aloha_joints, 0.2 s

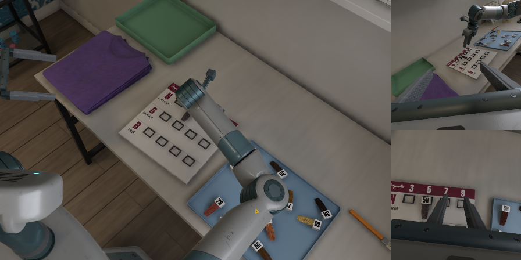R joints 77 5 -74 91 -132 98 76, 699 76 85, 49 1 -87, 0 -100 -1, 42. L joints -17 48 72 132 -66 85 -26, 371 457 258, 74 -58 -34, -65 -75 -14, 128. Torso joints 563. Base. Camera 100 -334 1103, 42 34 -84, 66 -75 2
[-0.299, 0.829, 1.260, 2.300, -1.160, 1.482, -0.457, 1.00, 1.349, 0.093, -1.284, 1.584, -2.312, 1.719, 1.321, 0.33, 0.563, 0.000, 0.000, 0.000]

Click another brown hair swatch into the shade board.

[-0.299, 0.829, 1.261, 2.299, -1.161, 1.482, -0.458, 1.00, 1.331, 0.252, -1.265, 1.713, -2.300, 1.733, 1.325, 0.33, 0.563, 0.000, 0.000, 0.000]
